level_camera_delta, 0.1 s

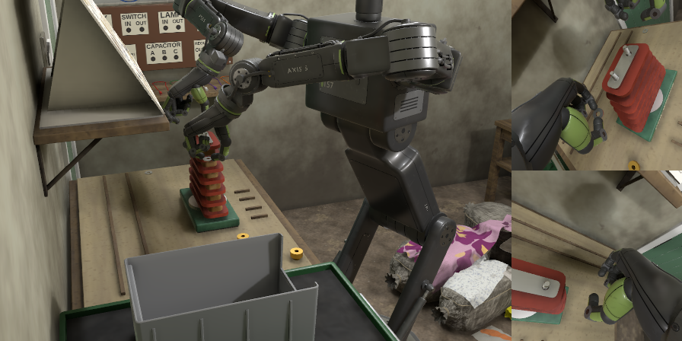R -169 433 1286, 3 100 -5, -100 3 -5, 19, tips 17 23 107, 17 71 107, 6 43 75, -10 40 66, -21 39 59. L -107 454 1099, 0 100 0, 95 0 -32, 6, tips 18 -32 106, 18 -62 107, 6 -45 64, -10 -42 57, -22 -41 52. Base. Camera 630, 0 40 92, 100 1 0

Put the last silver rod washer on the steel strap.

R470527536502515501501t501499500i500500500m500500500r500500500l500501499 L493460528500492500494t501497499i501503499m500501500r500500500l500500500 B500500500
